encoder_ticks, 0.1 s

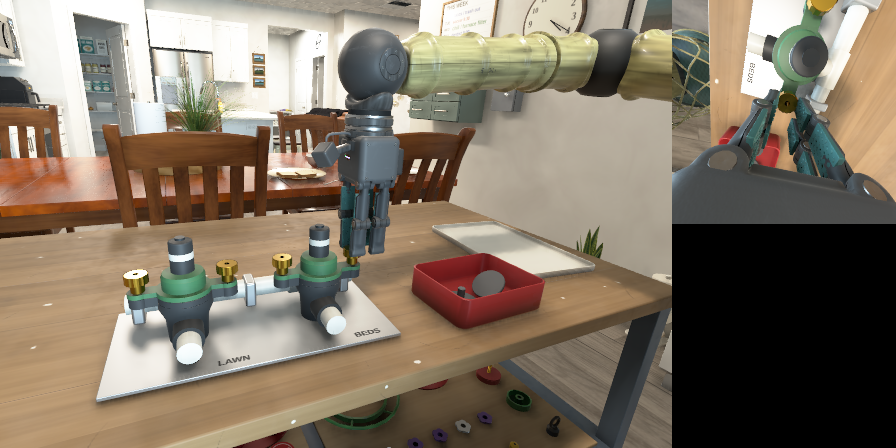R joints 99 21 84 109 97 85 9, 624 105 918, 0 0 -100, 98 -20 0, 23. Torso joints 567. Camera 221 424 1105, 79 -53 -31, -55 -83 4
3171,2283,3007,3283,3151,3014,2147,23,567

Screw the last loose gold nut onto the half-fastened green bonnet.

3180,2280,2999,3289,3156,3006,2439,19,567
